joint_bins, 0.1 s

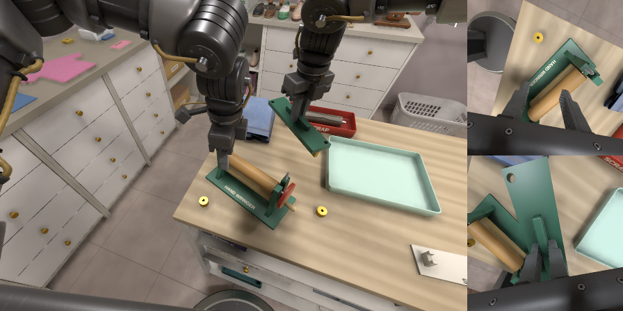R joints 119 8 -120 79 -71 33 -49, 591 -121 233, 1 0 -100, 47 -88 0, 13. L joints 117 9 -105 111 -70 21 98, 449 59 204, 1 0 -100, 100 -8 1, 47. Torso joints 736. Base. Camera 128 9 588, 65 7 -76, 10 -99 0

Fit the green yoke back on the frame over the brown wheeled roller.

130 125 133 137 129 127 128 0 121 137 126 137 127 119 157 109 128 128 128 128
